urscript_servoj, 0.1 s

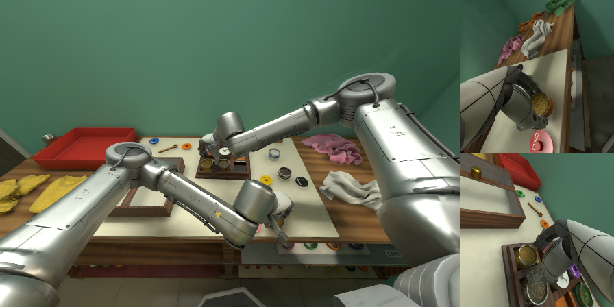R joints 90 47 -99 114 48 -45 72, 633 -2 94, 1 0 -100, 80 60 1, 56, tips 13 15 134, 26 88 136, 7 87 135, -11 47 60. L joints 77 14 -91 128 33 -72 74, 350 -201 50, 0 0 -100, -45 89 0, 50, tips 13 -16 134, 26 -82 136, 7 -82 135, -11 -43 71. Torso joints 654. Base. Camera 139 -13 559, 74 -12 -67, -16 -99 0
servoj([1.5739, 0.8120, -1.7336, 1.9971, 0.8325, -0.7833, 1.2589]) # right
rq_move(117) # right
set_thumb([0.013, 0.015, 0.134]) # right
set_index([0.026, 0.088, 0.136]) # right
set_middle([0.007, 0.087, 0.135]) # right
set_ring([-0.011, 0.047, 0.060]) # right
servoj([1.3464, 0.2435, -1.5888, 2.2295, 0.5695, -1.2542, 1.2995]) # left
rq_move(132) # left
set_thumb([0.013, -0.016, 0.134]) # left
set_index([0.026, -0.082, 0.136]) # left
set_middle([0.007, -0.082, 0.135]) # left
set_ring([-0.011, -0.043, 0.071]) # left
set_torso([0.654])
set_base([0.000, 0.000, 0.0000])

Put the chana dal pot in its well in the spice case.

servoj([1.5931, 0.9566, -1.7584, 2.1094, 0.8432, -0.7544, 1.2273]) # right
rq_move(106) # right
set_thumb([0.012, 0.013, 0.134]) # right
set_index([0.026, 0.090, 0.136]) # right
set_middle([0.007, 0.089, 0.135]) # right
set_ring([-0.011, 0.045, 0.066]) # right
rq_move(175) # left
set_thumb([0.014, -0.034, 0.131]) # left
set_index([0.025, -0.076, 0.135]) # left
set_middle([0.007, -0.075, 0.134]) # left
set_ring([-0.011, -0.043, 0.068]) # left
set_base([0.000, 0.000, 0.0004])
